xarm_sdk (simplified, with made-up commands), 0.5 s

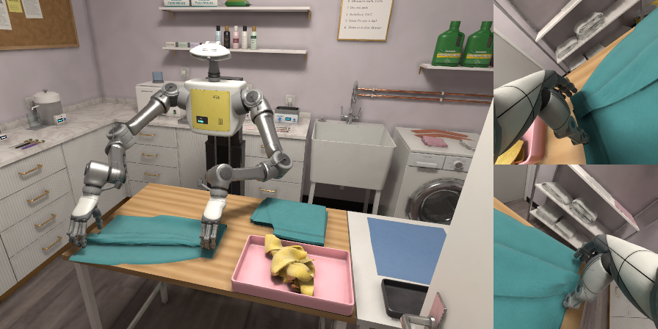R 861 -186 45, 0 0 -100, 100 6 0, 91, tips 10 -2 134, 25 104 136, 6 105 135, -11 105 131. L 747 235 44, 0 0 -100, -100 -6 0, 91, tips 10 3 134, 25 -105 135, 6 -104 136, -11 -105 131. Base. Camera 1600 593 730, -89 -23 -40, -26 97 2
right.set_servo_cartesian([861.3, -185.8, 44.5, -179.9, 0.0, 93.3])
right.set_gripper_position(742)
right.move_thumb(9.9, -2.4, 133.9)
right.move_index(25.0, 104.2, 135.6)
right.move_middle(6.4, 104.5, 135.1)
right.move_ring(-11.4, 104.9, 131.3)
left.set_servo_cartesian([747.3, 235.3, 43.7, -180.0, 0.2, -86.3])
left.set_gripper_position(746)
left.move_thumb(9.9, 2.9, 133.7)
left.move_index(25.2, -104.7, 135.0)
left.move_middle(6.5, -104.1, 135.6)
left.move_ring(-11.4, -105.0, 131.4)
base.move(0.0, 0.0, 0.0)

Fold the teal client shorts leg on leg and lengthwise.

right.set_servo_cartesian([862.0, -186.3, 47.5, -179.9, 0.0, 93.8])
right.set_gripper_position(745)
right.move_thumb(9.7, -2.2, 133.9)
right.move_index(25.0, 104.7, 135.6)
right.move_middle(6.3, 105.0, 135.2)
right.move_ring(-11.4, 104.5, 131.6)
left.set_servo_cartesian([747.7, 235.0, 47.6, -179.9, 0.2, -86.3])
left.move_thumb(9.7, 2.7, 133.7)
left.move_middle(6.4, -104.3, 135.6)
left.move_ring(-11.3, -104.8, 131.1)
